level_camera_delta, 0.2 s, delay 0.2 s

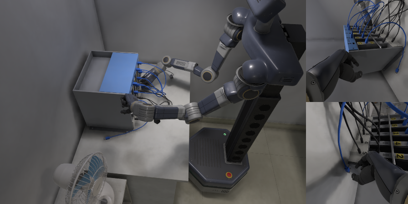R -93 1187 1162, -67 69 27, -40 -3 -92, 10, tips 15 29 124, 15 63 125, 6 44 74, -10 40 66, -22 39 59. L -165 923 727, -71 69 12, -12 5 -99, 9, tips 15 -30 124, 15 -64 125, 7 -43 74, -10 -40 66, -22 -39 59. Base. Camera 1234, -1 77 64, 100 2 0

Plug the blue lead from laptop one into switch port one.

R490526502501502499501t500500500i500502500m500500500r500503503l500501500 L497502501500500499501t500500500i500500500m500500500r500500500l500500500 B500500500
